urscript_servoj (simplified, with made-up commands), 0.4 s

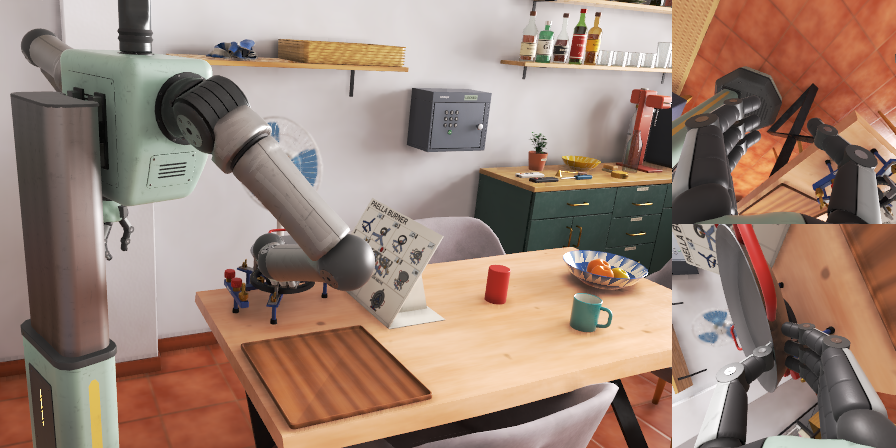R joints 27 47 -88 120 25 -40 -141, 449 -24 185, 68 48 -55, -44 -33 -84, 0, tips 0 -11 145, 23 6 146, 0 6 146, -23 6 146. L joints -1 105 -60 142 -33 -30 -48, 172 395 183, 1 0 -100, 96 28 1, 55, tips 0 37 145, 23 -35 146, 0 -36 147, -23 -35 146. Torso joints 883. Base. Camera -552 -1164 789, 68 67 -29, 71 -70 6
right: servoj([0.4796, 0.8117, -1.5409, 2.1011, 0.4362, -0.6937, -2.4586])
right: rq_move(255)
right: set_thumb([0.000, -0.011, 0.145])
right: set_index([0.023, 0.006, 0.146])
right: set_middle([0.000, 0.006, 0.146])
right: set_ring([-0.023, 0.006, 0.146])
left: servoj([-0.0106, 1.8400, -1.0424, 2.4752, -0.5689, -0.5228, -0.8314])
left: rq_move(144)
left: set_thumb([0.000, 0.037, 0.145])
left: set_index([0.023, -0.035, 0.146])
left: set_middle([0.000, -0.036, 0.147])
left: set_ring([-0.023, -0.035, 0.146])
set_torso([0.883])
set_base([0.000, 0.000, 0.0000])

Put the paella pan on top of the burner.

right: servoj([0.5217, 0.6041, -1.5463, 1.9709, 0.4251, -0.7440, -2.4779])
right: set_thumb([0.000, 0.026, 0.118])
right: set_index([0.023, -0.012, 0.136])
right: set_middle([0.000, -0.012, 0.136])
right: set_ring([-0.023, -0.012, 0.136])
left: servoj([-0.0108, 1.8423, -1.0441, 2.4775, -0.5660, -0.5238, -0.8321])
left: set_index([0.023, -0.035, 0.147])
left: set_ring([-0.023, -0.036, 0.147])
set_base([0.000, 0.000, 0.0003])
